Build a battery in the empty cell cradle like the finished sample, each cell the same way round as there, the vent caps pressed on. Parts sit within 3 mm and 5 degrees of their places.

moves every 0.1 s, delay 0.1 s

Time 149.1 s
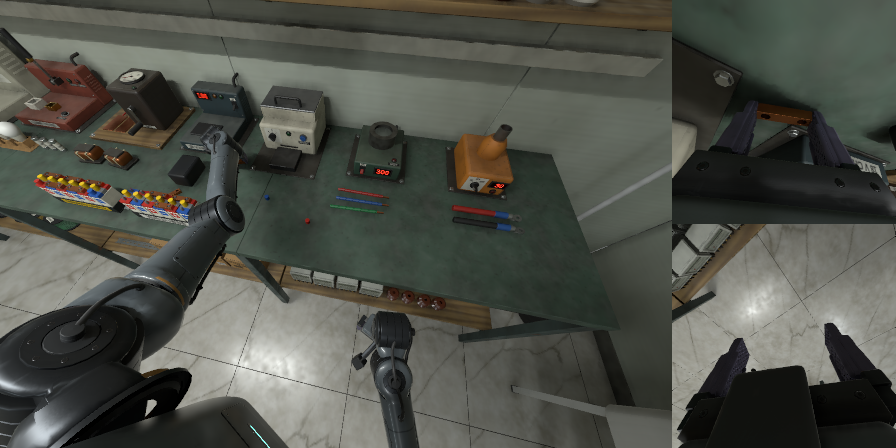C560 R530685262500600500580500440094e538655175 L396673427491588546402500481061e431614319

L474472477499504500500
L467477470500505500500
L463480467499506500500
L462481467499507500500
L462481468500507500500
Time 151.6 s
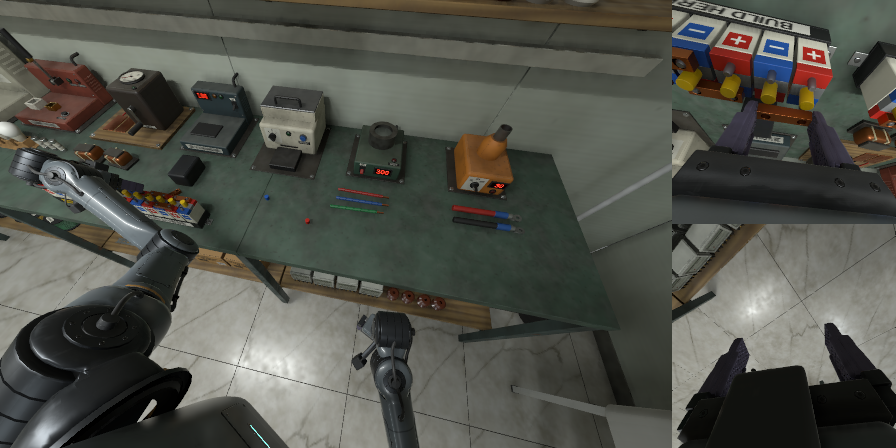C560 R530685262500600500580500440094e538655175 L332645369509588546402500520061e401625302

L500507500
L500508500
L500509500
L500506500
L500502500499500501500
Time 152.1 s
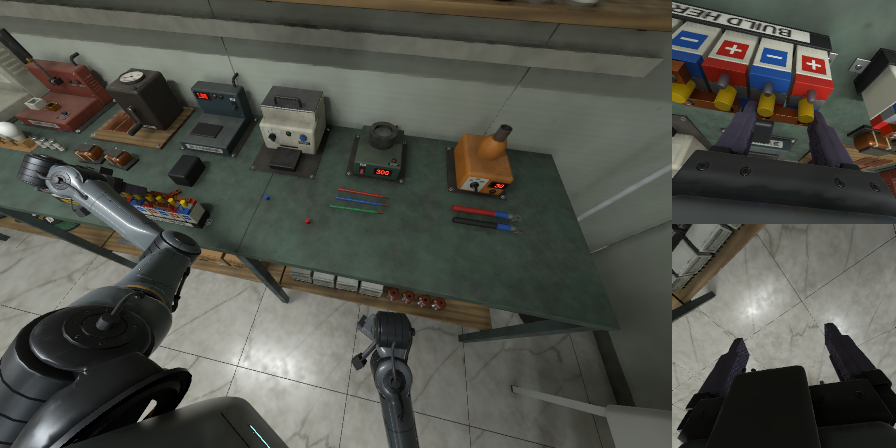C560 R530685262500600500580500440094e538655175 L332650369509588546402500520061e402626302

hold
hold
L500502500500500500510
L500501500500500500509
hold
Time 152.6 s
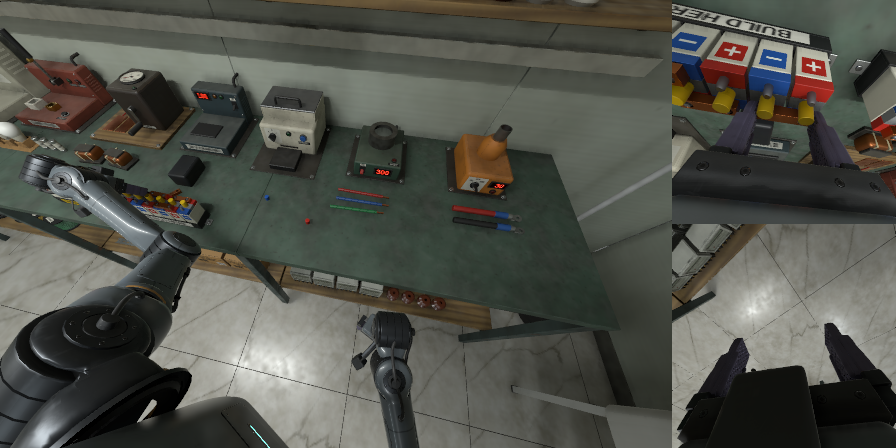C560 R530685262500600500580500440094e538655175 L332650369509588546402500520061e402626301

hold
L500499500
L500490500
L501479501499500501460
L503473505495505505460
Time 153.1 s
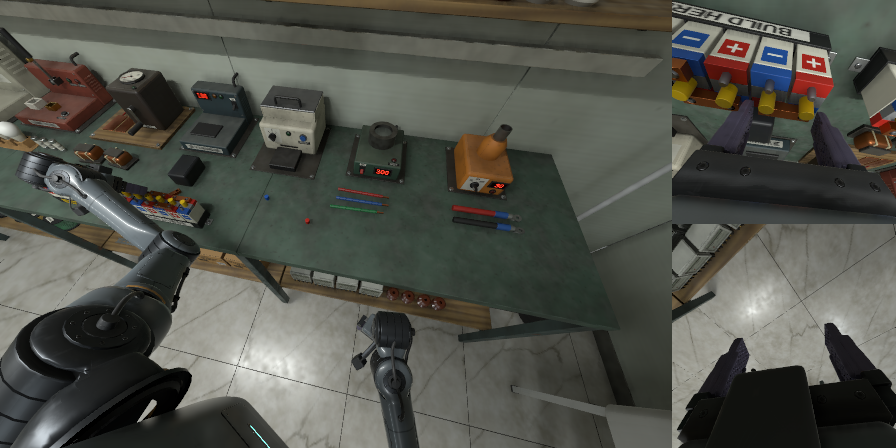C560 R530685262500600500580500440094e538655175 L332647369509589545402500520063e402626302

L506475510490511509472
L510488515484517512500
L512502519480522514500
L514509520478524514500
L514512520477524512500
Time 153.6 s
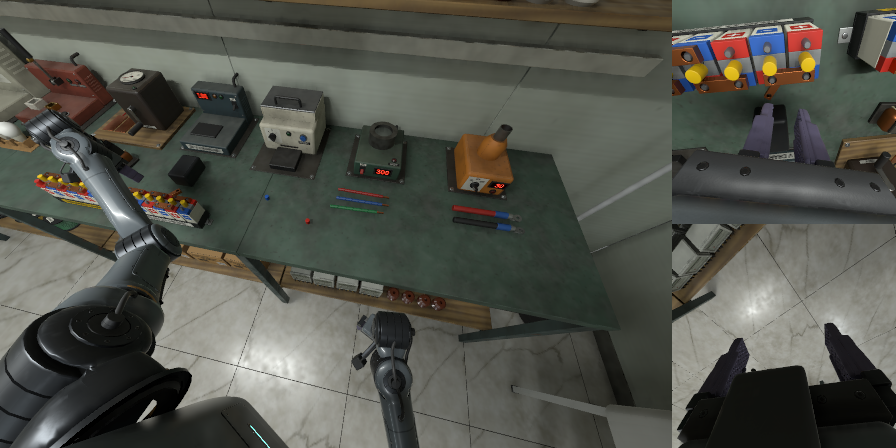C560 R530685262500600500580500440094e538655175 L336640376500597522411490544028e394620302

L512521518479522509500
L509530515482518506500
L505536508489511503500
L502535503
L501531501500501500500
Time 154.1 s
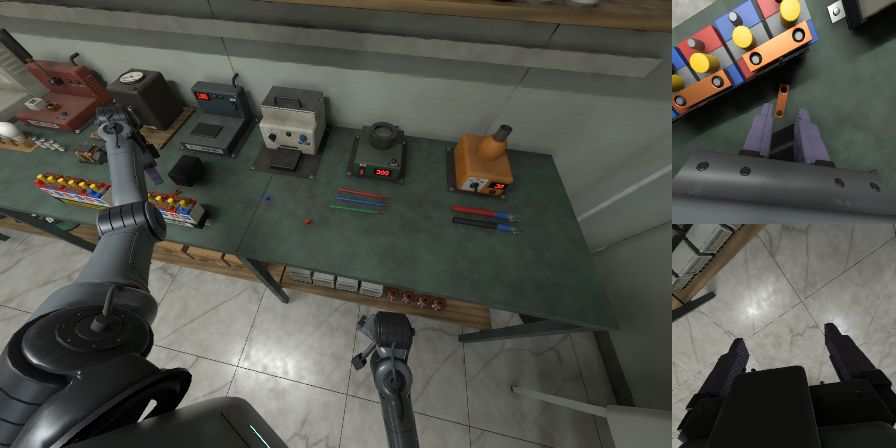C560 R530685262500600500580500440094e538655175 L341653384487598488434500575028e391607310

L501525501
L501514502
hold
hold
hold
L500508500
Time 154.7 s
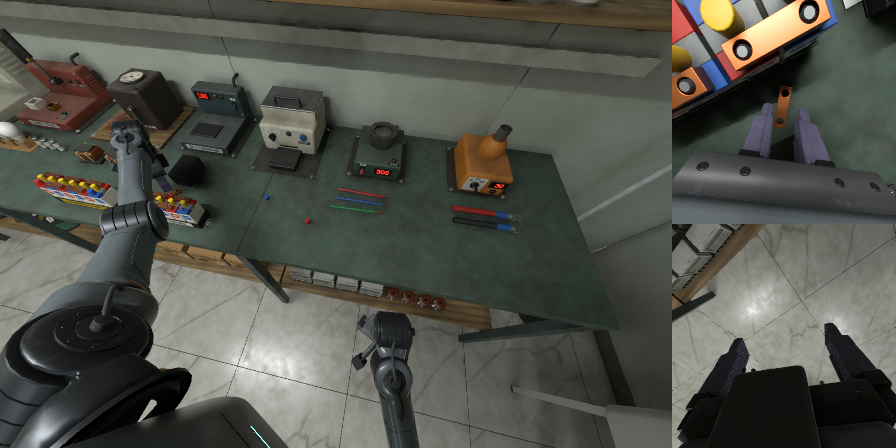C560 R530685262500600500580500440094e538655175 L342664384486598488434500575028e392607311

L501516500
L501517499
L500515500
L500514500
L500512500500501500472
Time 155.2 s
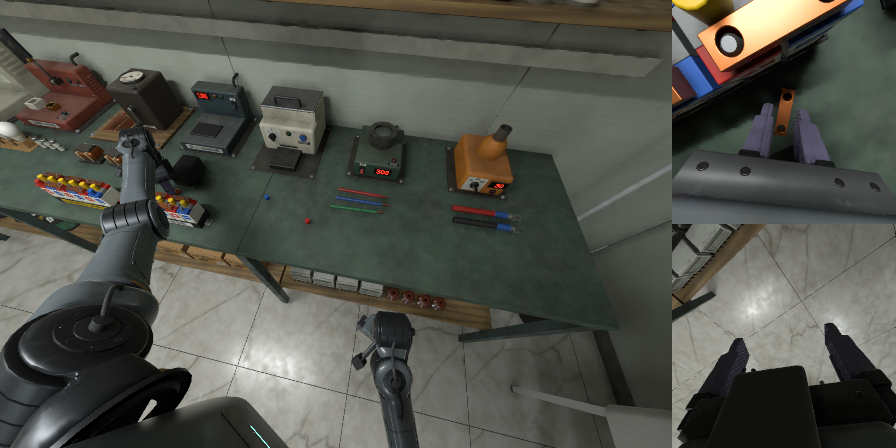C560 R530685262500600500580500440094e538655175 L342671384487598488434500575028e393606312

L500508500
hold
hold
hold
hold
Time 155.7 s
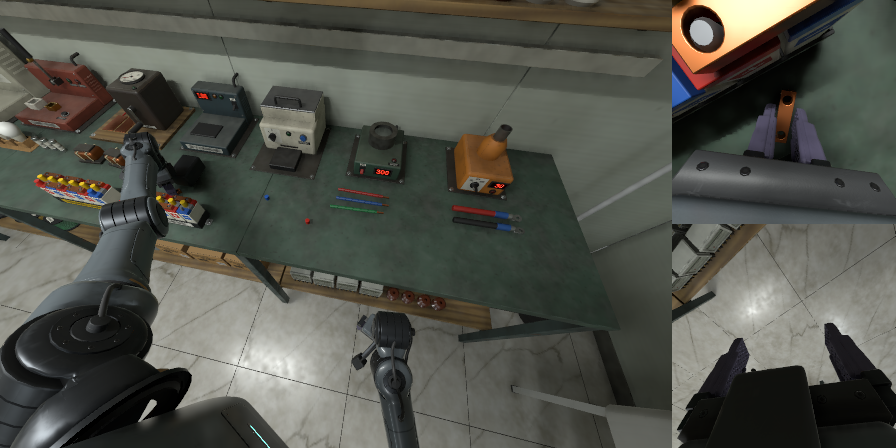C560 R530685262500600500580500440094e538655175 L342674384486598489435500576022e393605312

L500498500
L500487500
L500473500
L501462501
L504458502500502500500
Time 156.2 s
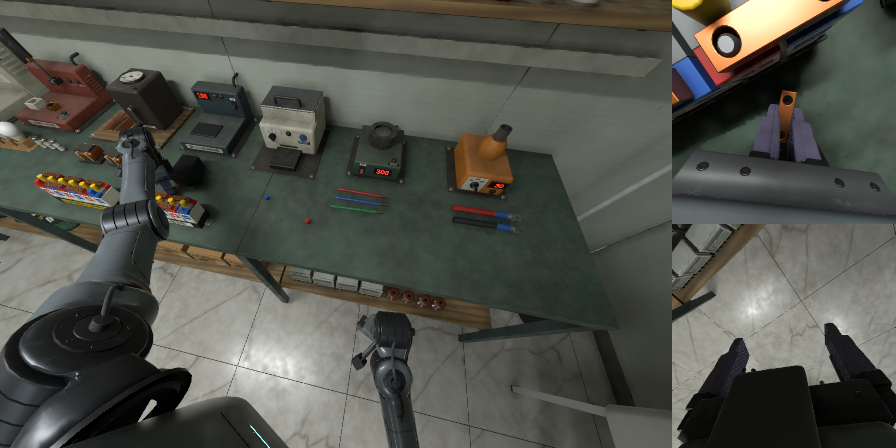C560 R530685262500600500580500440094e538655175 L342668384486598489435500576015e392607311

L519466509500512499500
L536479516500523499500
L547491520500529499500
L550499522500532499500
L548508522500531500500
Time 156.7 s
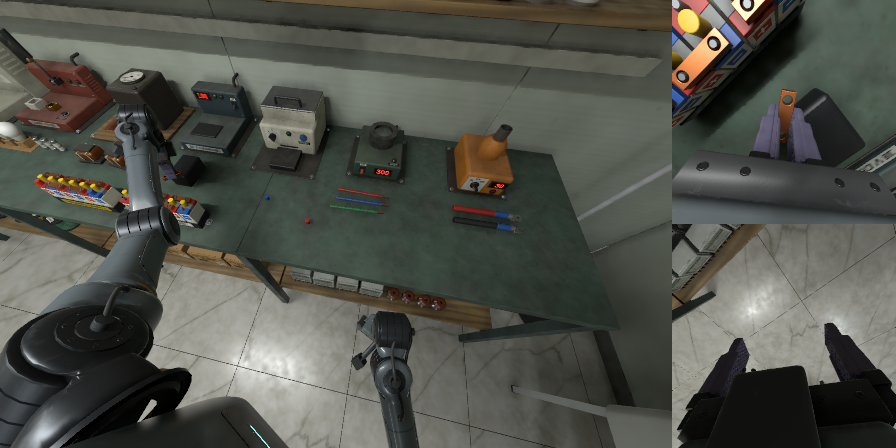C560 R530685262500600500580500440094e538655175 L356653390484599494460500592015e398612311

L544517521500529500500
L535529516500523500500
L524538511500516500500e512509498
L513534506500508500500
L505525502501503500500
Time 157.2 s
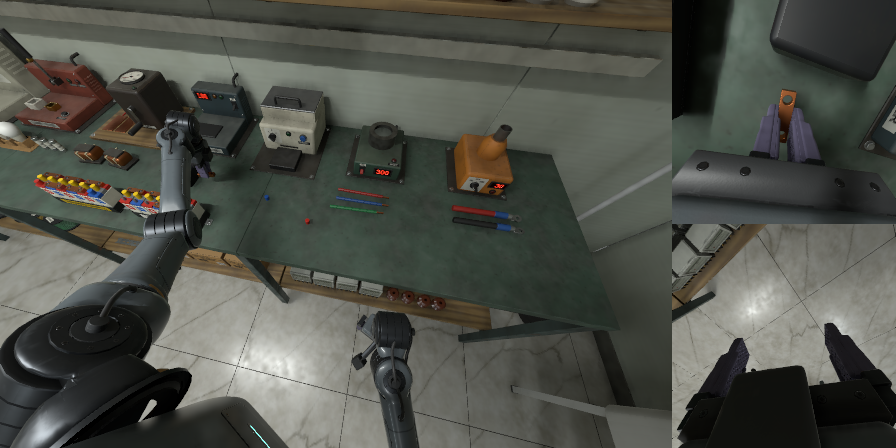C560 R530685262500600500580500440094e538655175 L376663400483598501505500600015e407617312

L500517501501501500500
L499512500
L500506500
hold
hold
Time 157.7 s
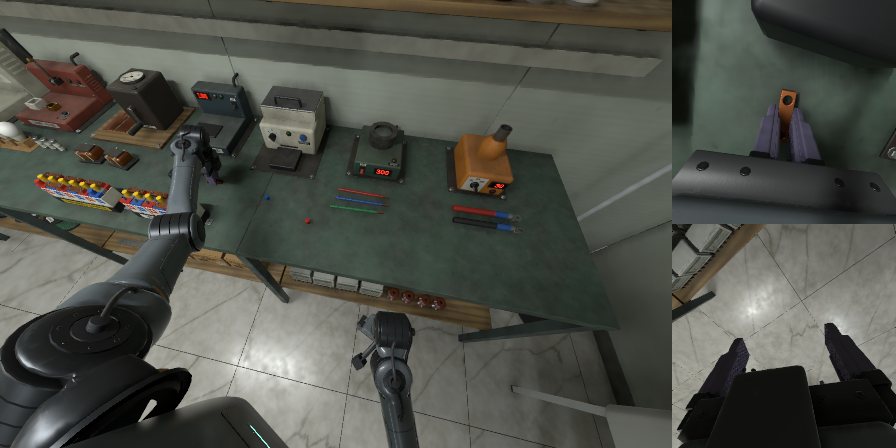C560 R530686262500600500580500440094e538655175 L378674401483598502510500599015e408618312

L500501500500500500515
hold
hold
hold
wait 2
L500497500
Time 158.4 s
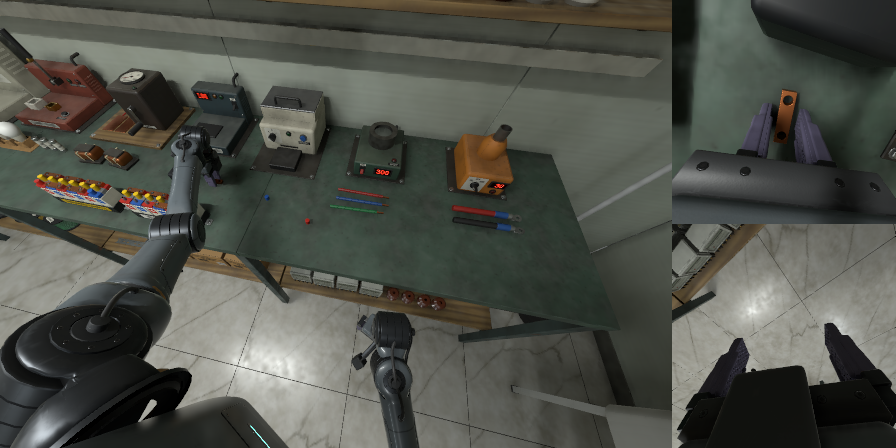C560 R530686262500600500580500440094e538655175 L378674401483598502510500599030e408618311

L500487500
L500478500500504500540
L500477501500517499540
L500481500499530497534
L500487500500535497500
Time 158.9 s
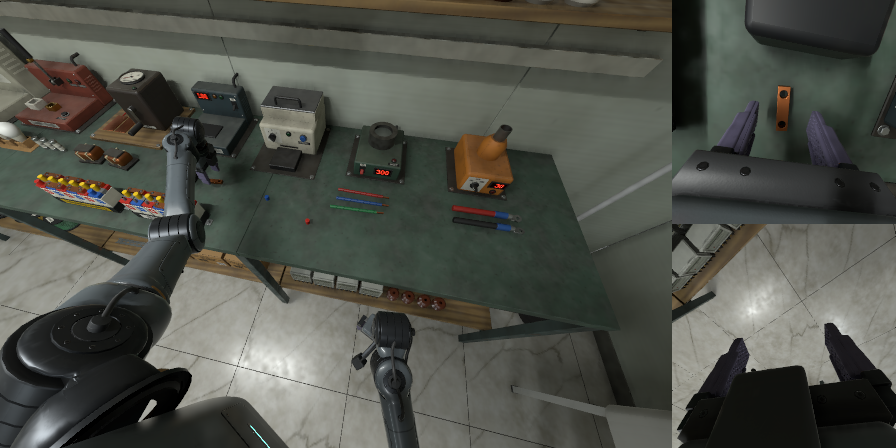C560 R530685262500600500580500440094e538655175 L378667401483599504522499598059e408619311

L499492501501537498500
L500496500502538499500
L500495500503537500500
L500496500503537501500
L500497501503537502500e498499500
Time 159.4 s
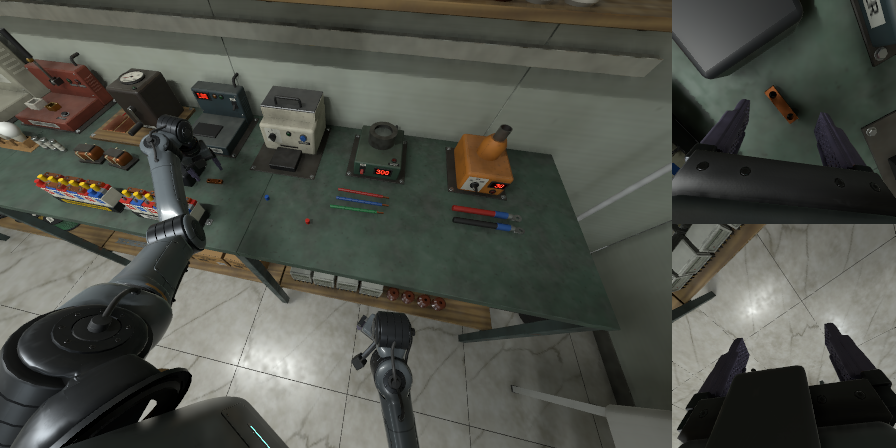C560 R530685262500600500580500440094e538655175 L378662401493598516584497554078e407620310

L500498501504537502500
L500501500505535502500
L499505500504527502500e488494499
L499509500503519502500e486493498
L500506500502510501500e491496498
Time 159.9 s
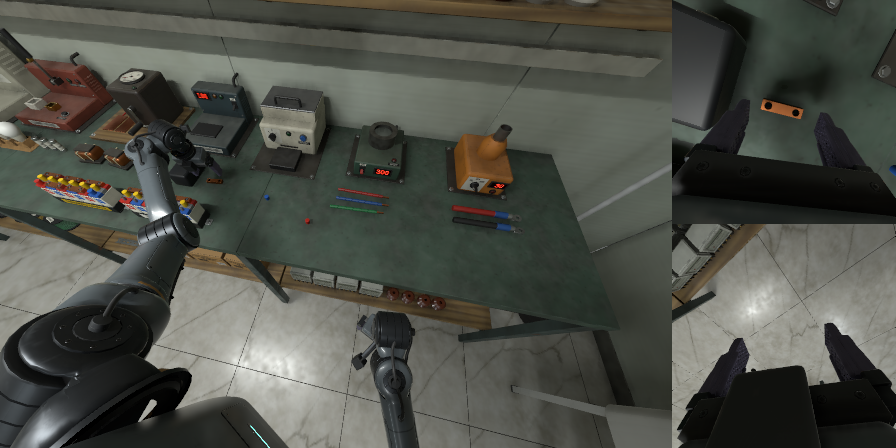C560 R530685262500600500580500440094e538655175 L378663401502597525600500495078e404618309

hold
hold
hold
hold
hold
L500507500
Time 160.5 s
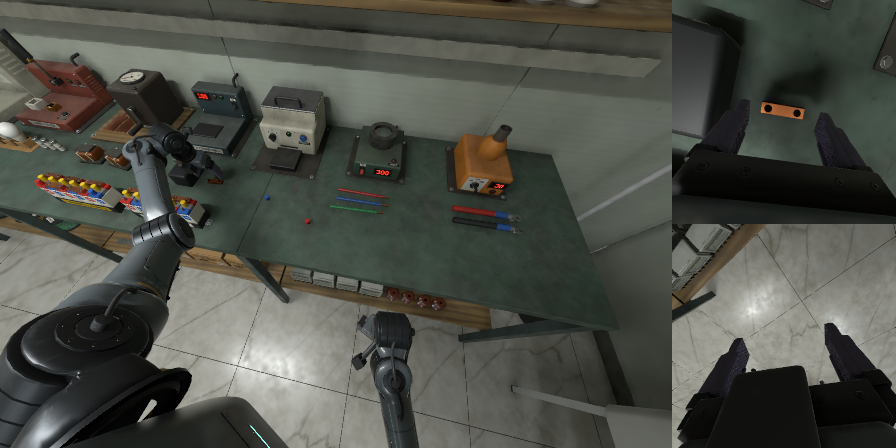C560 R530686262500600500580500440094e538655175 L378664401502597526599500490078e401618309

L500515500
L500518499
L499517499e492500496
L499516500e492498497
L499513500
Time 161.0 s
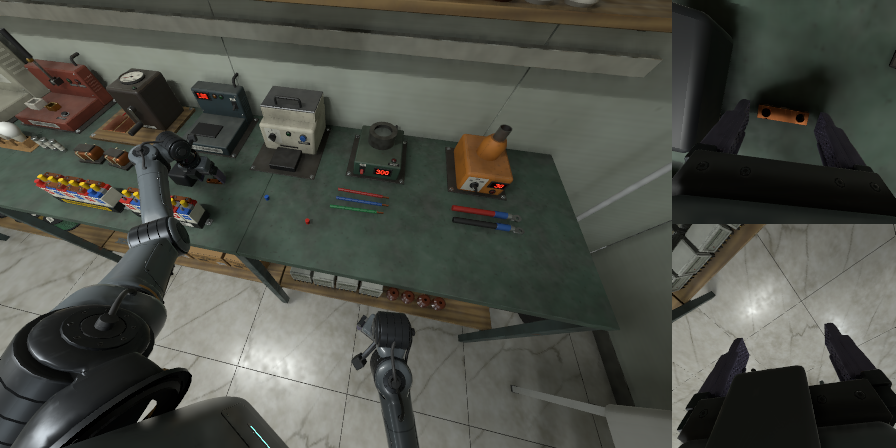C560 R530686262500600500580500440094e538655175 L378672401502597526600500490078e399618307

hold
hold
L500500500
L500501500500500500460
L500500500500500500460
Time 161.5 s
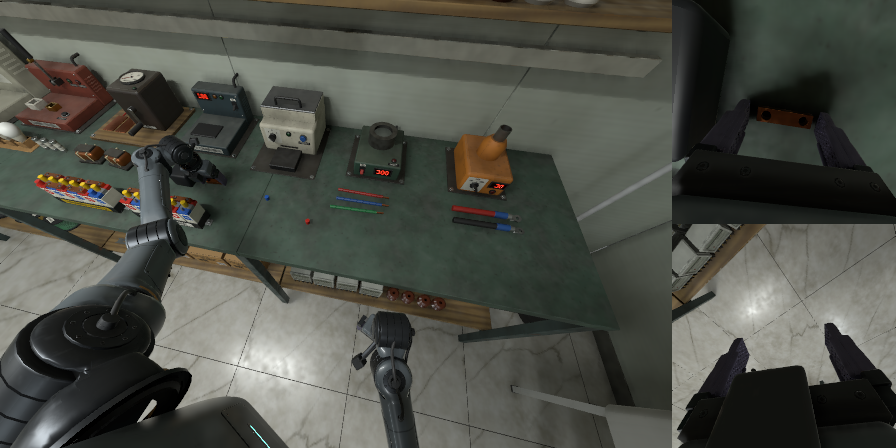C560 R530686262500600500580500440094e538655175 L378675401502597526600500490078e398618306

L500500500500500500460
hold
hold
L500500500500500500460
L500500500500500500490
L500500500500500500490
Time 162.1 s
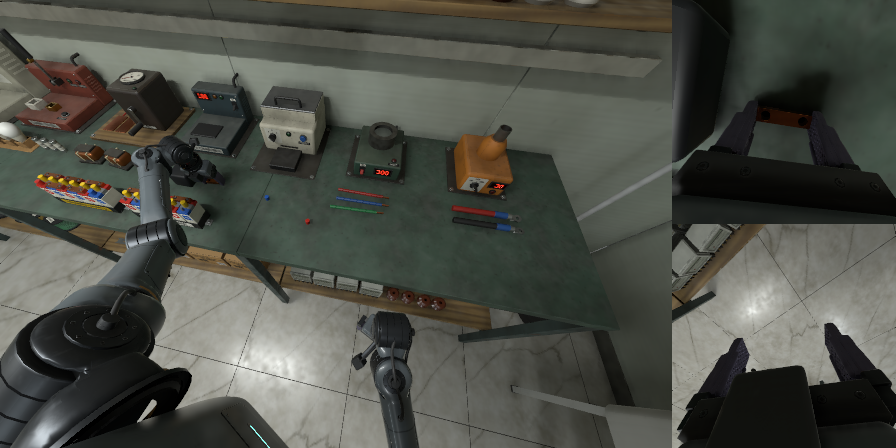C560 R530686262500600500580500440094e538655175 L378675401502597526600500490061e398618306

L500500500500500500490
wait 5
R500499500 L500499500
R500495500e500495500 L500494500e500495500
R500488500e500488500 L500488500e500488500
R500482501e500482500 L500482501e500482500
R500478501e500480501 L500477500e500479501
R500474500e501480502 L500473500e501478502
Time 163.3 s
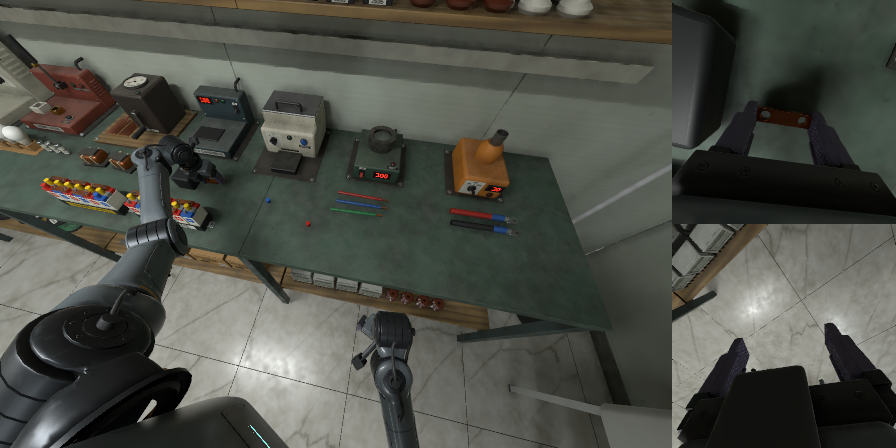C560 R530685261500600500580500440094e539656174 L377674399502597526600500491061e398620305

R500476500e501480501 L500476500e501479501
R500480500e500480500 L500480500e500479500
R500481500e499480500 L500480500e500480500
R500480500e500480500 L499479500e500480500
R500480500e500480500 L500479500e500480500
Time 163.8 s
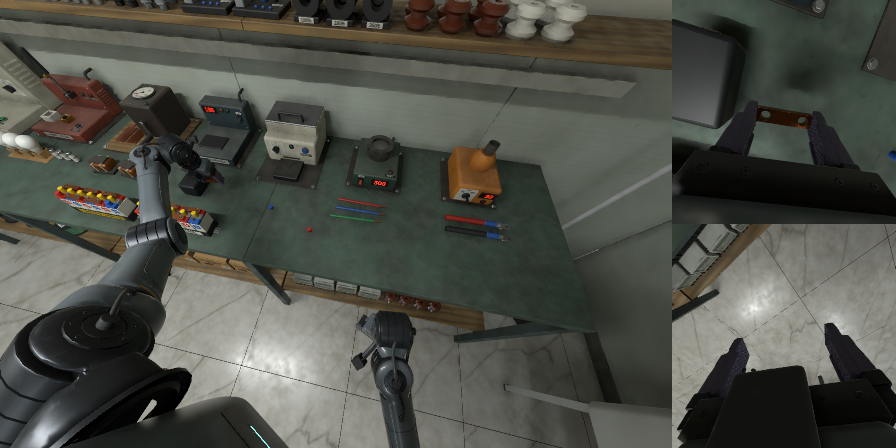C560 R529683262500600500580500440094e537655176 L378672402503597526599500490061e397618308

R500481500e500480500 L500481500e500480500
R500481500e500480500 L500481500e500480500
R500481500e500480500 L500480500e500480500
R500481500e500480500 L500480500e500480500
R500480500e500480500 L500480500e500480500
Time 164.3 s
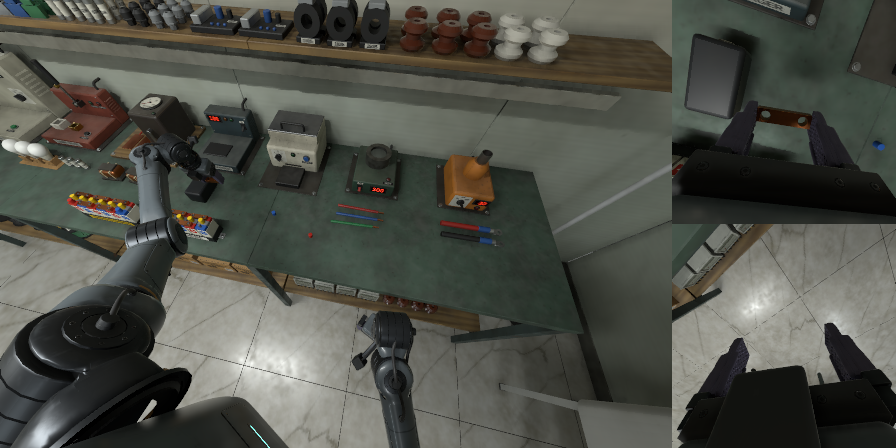C559 R529681263500600500580500440094e537653177 L377670402502597526600500490061e397616308

R500479500e500480500 L500480500e500480500
R500480500e500480500 L500480500e500480500
R500481500e500480500 L500481500e500480500
R500484500e499480499 L500484500e500481500
R500490500e499483498 L500489500e500484499
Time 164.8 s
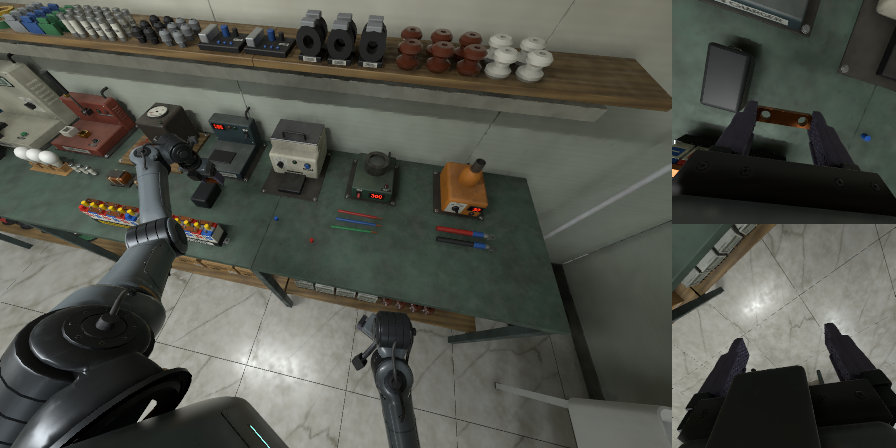C560 R529681256500600500579500439094e536652170 L379670397503597526599500489061e398616303

R499496500 L500495500
hold
R500499500
hold
hold
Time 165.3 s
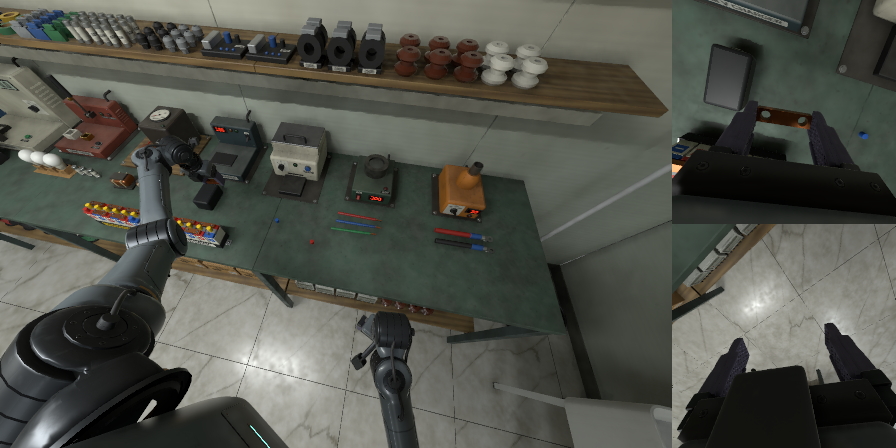C560 R529689259500600500580500440094e537658172 L378678398503597526599500490061e398621304

L496500496498492498500
L492501491496482496500
L488501487495473495500
L485502483494467494500
L483502482493464494500e507509496
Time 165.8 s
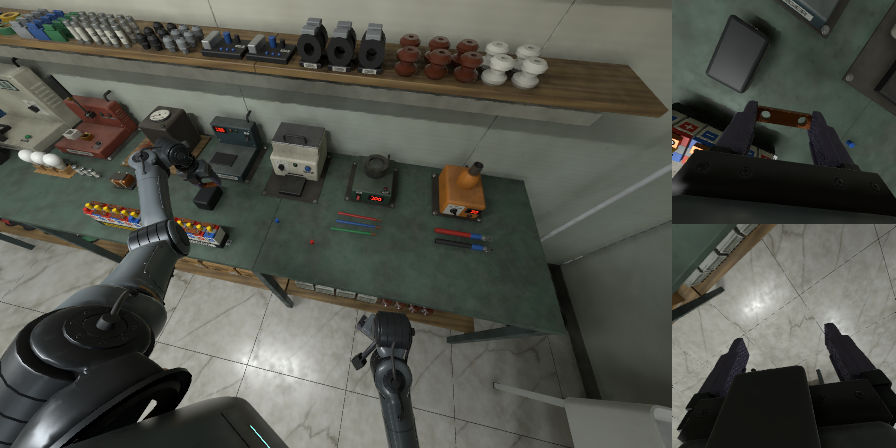C560 R529689259500600500580500440094e537658172 L374678394502598521598494521061e398623303

L484502482493463495500
L485502482493462496500
L484502481493462497500
L483502482493463498500
L483502482493463499500
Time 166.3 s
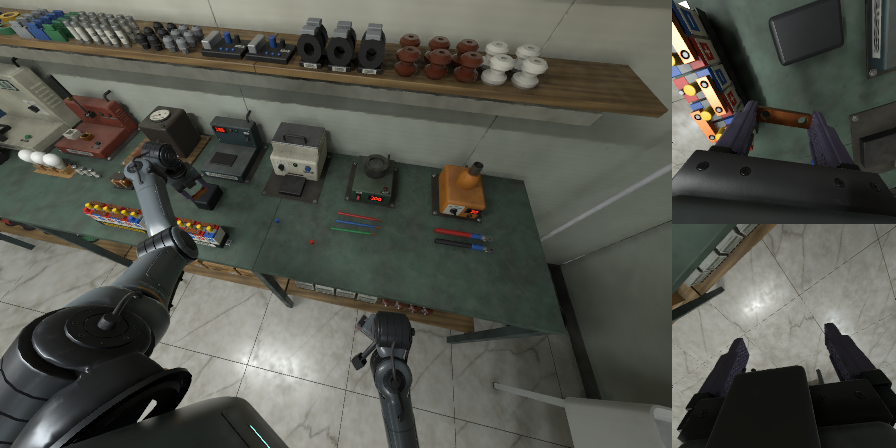C560 R529689259500600500580500440094e537658172 L366679385500600510564492577061e401627301

L484502482494463500500
L484502482494463501500
L484502482494463502500
L483501482494463503500
L484501482495463503500
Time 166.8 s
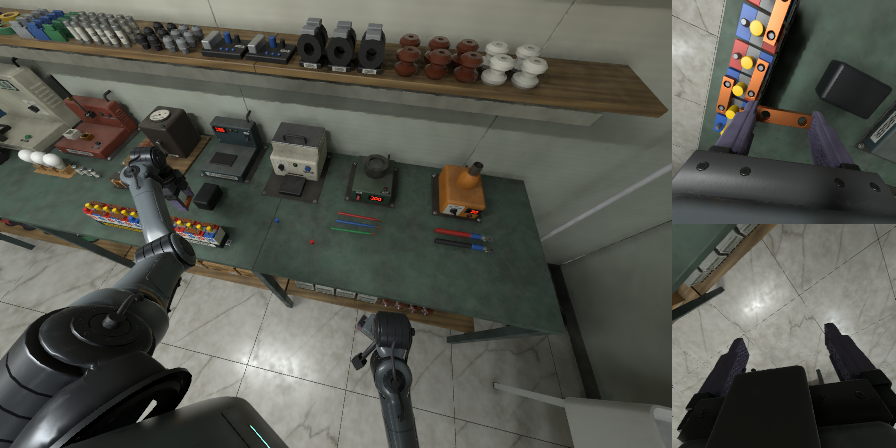C560 R529689259500600500580500440094e537658172 L356681374498600496490504599061e400629298

L484501482495463504500
L484502483494463505500
L484502482494463506500
L484502482495464507500
L484504482495464508500
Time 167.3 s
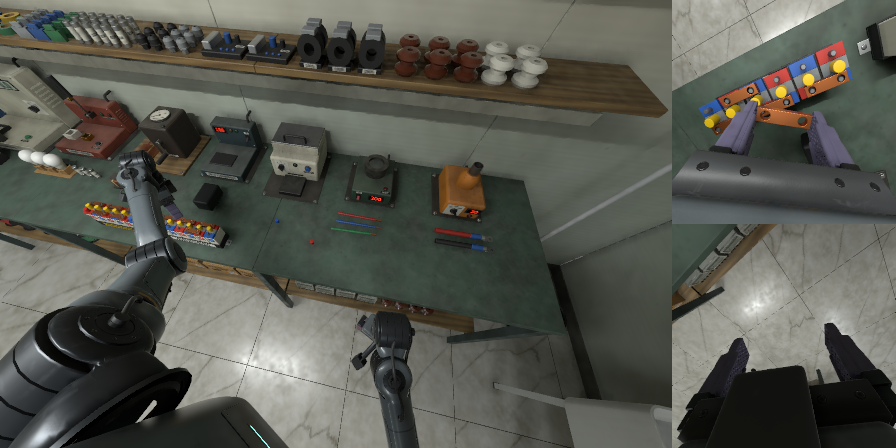C560 R529689259500600500580500440094e537658172 L348682365497599485431509572061e396629295

L484508483495465509500
L486512485496469508500
L491517490498481505500
L497520496499492503500
L500513499
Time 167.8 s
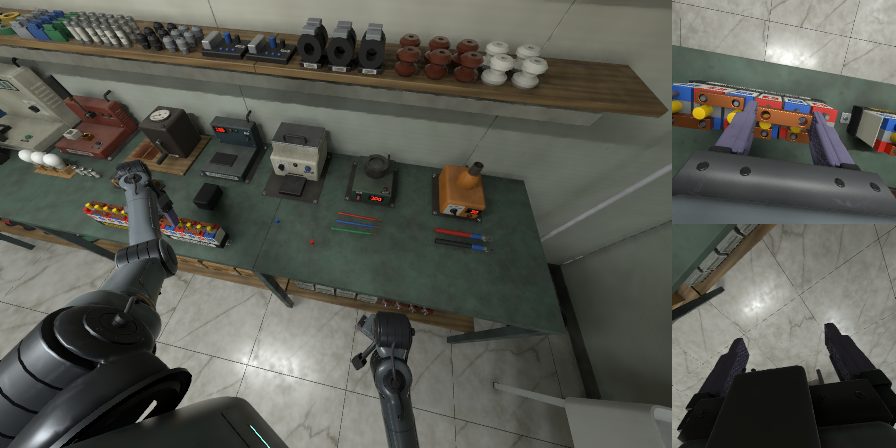C560 R529689259500600500580500440094e537658172 L340689356495597474402500521061e392628294

hold
hold
hold
L501504500500499500500
L501507501500498499500
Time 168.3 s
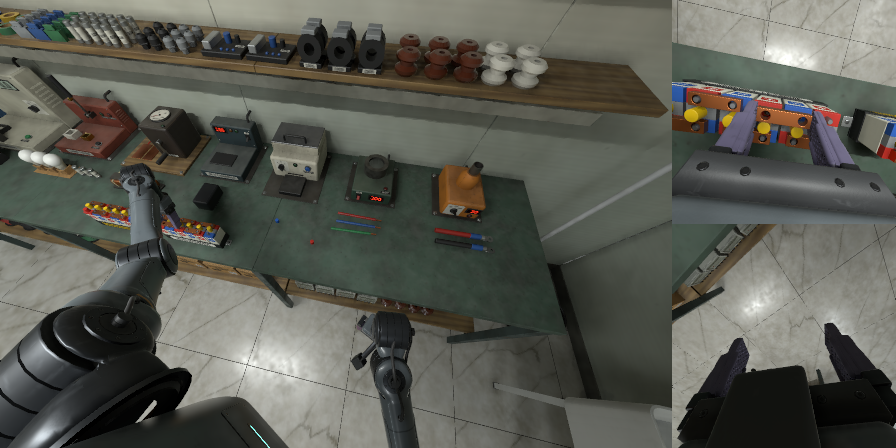C560 R529689259500600500580500440094e537658172 L340691356494596474402500520061e392627294

L500507501
L499506501
L500508500
L501508500
L500505500
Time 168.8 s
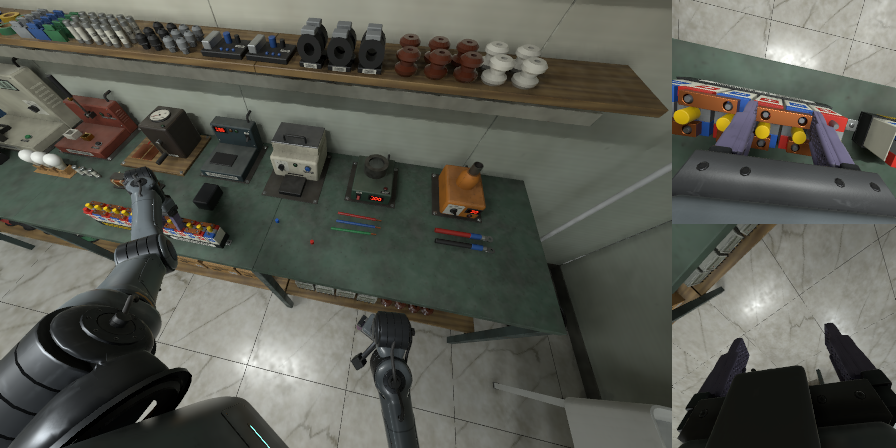C560 R529689259500600500580500440094e537658172 L341696356496597474402501518061e392626296

hold
hold
hold
L501501499500500500510
L501501499500500500509
hold
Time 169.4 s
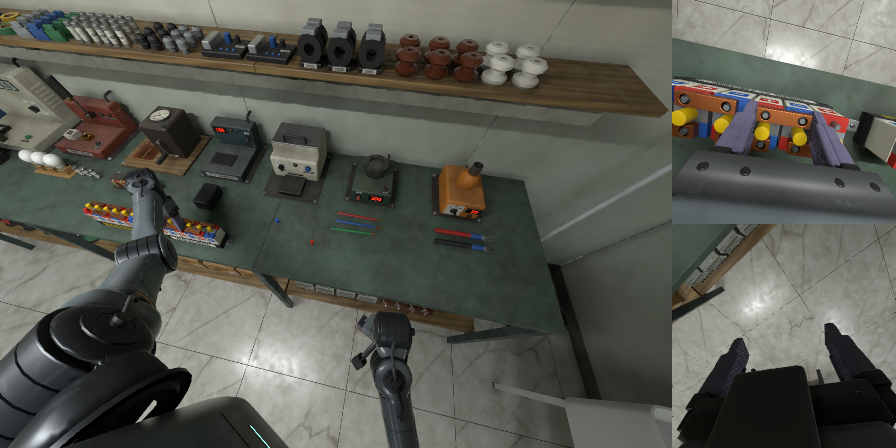C560 R529689259500600500580500440094e537658172 L341696356495597474402500518061e392626296

L500501500
L499494500
L499481500
L508474502500504499462
L523475506501511497500
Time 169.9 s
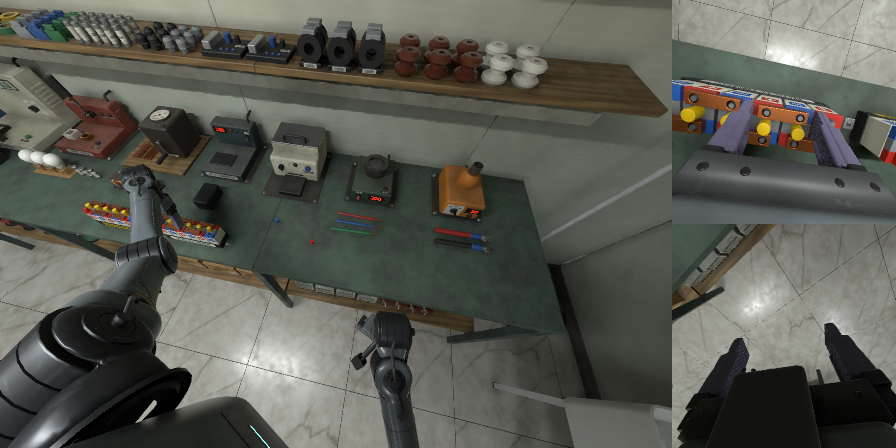C560 R529689259500600500580500440094e537658172 L341691356495597475402500519063e392627295

L539485508502518495500
L549498511503523493500
L554506512503526493500
L554507513503526494500
L554508513503526494500
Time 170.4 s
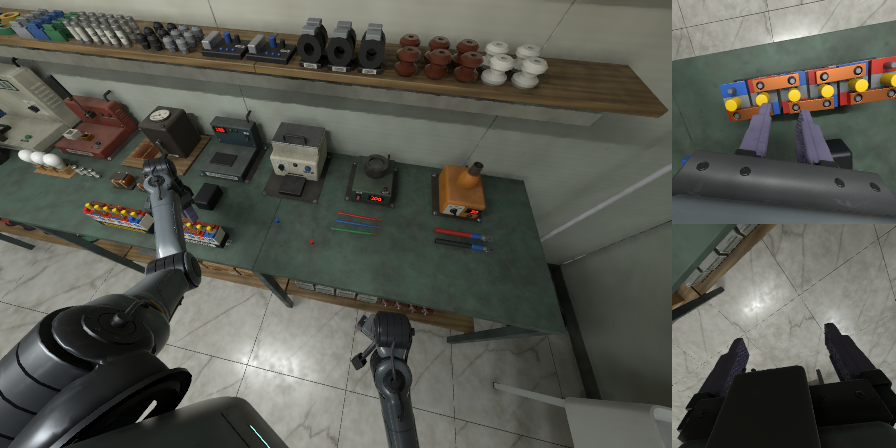C560 R529689259500600500580500440094e538658172 L364687362496598481417507556032e402637290

L554508513503526494500
L553510512503526495500
L552512512504526495500
L552515512504526495500
L552516512504525496500
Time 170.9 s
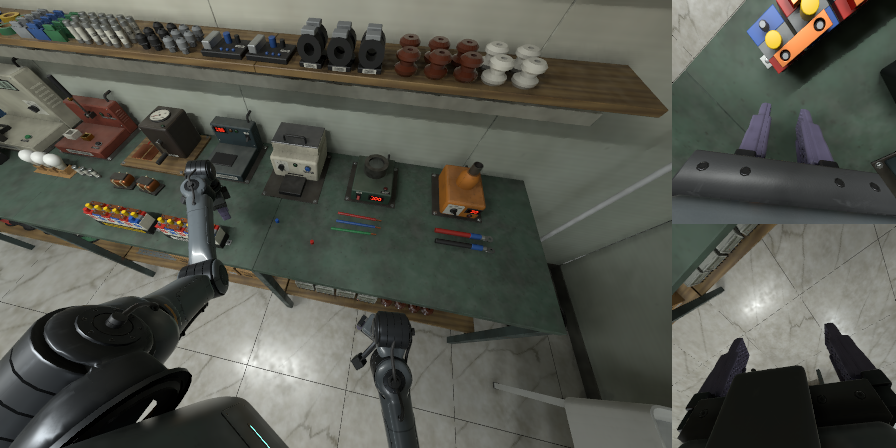C560 R529689259500600500580500440094e538658172 L394693368498599489455509589032e417644288

L552518512504525497500
L551518512504525497500
L550518512504525498500
L549518511504524498500
L541519509503520498500
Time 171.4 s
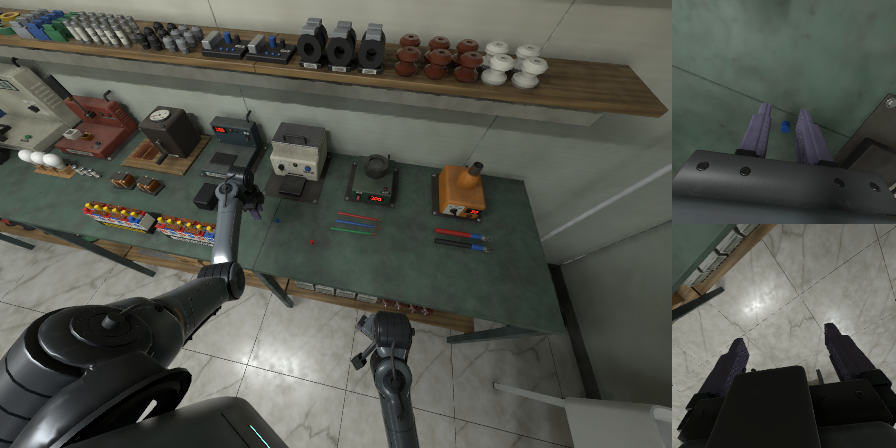C560 R529689259500600500580500440094e538658172 L419702374499600496498504600032e428646287

L528520507503514499500
L514516504502508500500
L505508501
hold
L500499500500500499500
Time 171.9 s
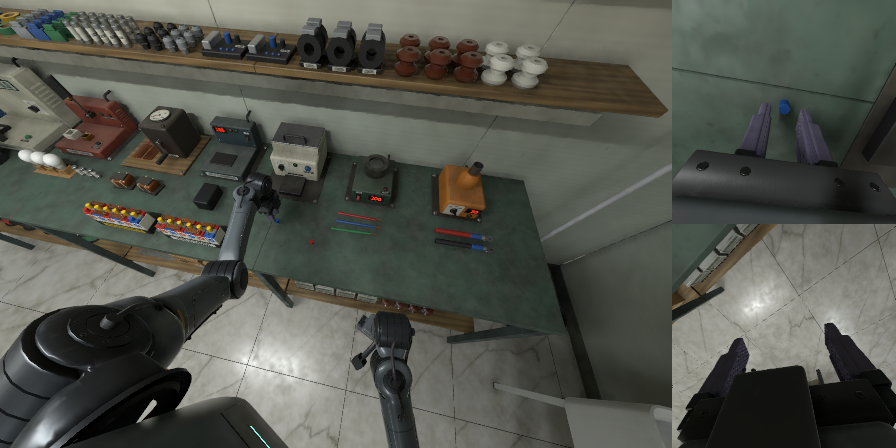C560 R529689259500600500580500440094e537658172 L433710378500600500521500598032e430645289

hold
hold
L499511501e501500500
L499522502
L500525500
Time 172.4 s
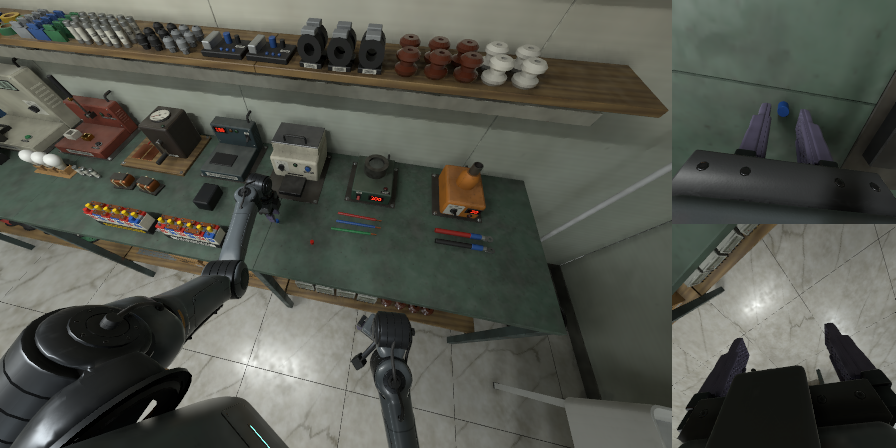C560 R529689259500600500580500440094e537658172 L433713378501600500522500598032e430645289

L500520500501500501468
L500512500
L500504500500500500500
hold
hold
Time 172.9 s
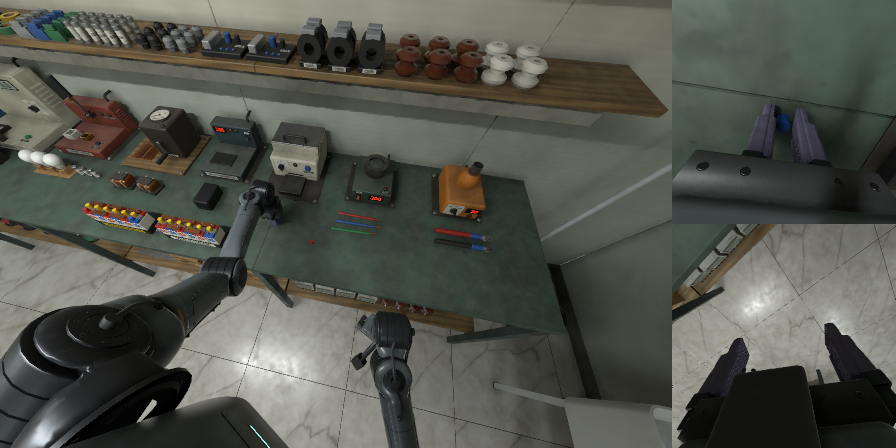C560 R529689259500600500580500440094e537658172 L433721378500600500522500598016e429644291

hold
L500498499
L498487499500498500500
L495476497500495500500
L483471491500486500500
